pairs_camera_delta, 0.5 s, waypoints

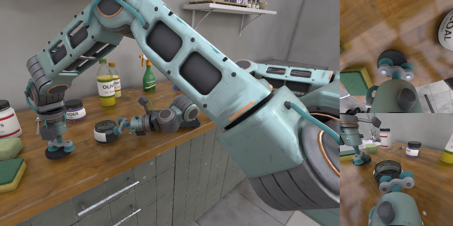R -189 47 681, -97 10 24, 12 -65 75, 0. L -334 110 574, -4 90 44, 100 4 1, 0. Camera 392, 2 -90 -44

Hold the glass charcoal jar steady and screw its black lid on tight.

R: position x=+0 y=+1 z=+1 rotation rx=+0.2 ry=+1.0 rz=+0.2 | L: position x=+42 y=-89 z=+1 rotation rx=+0.1 ry=+0.8 rz=-0.3
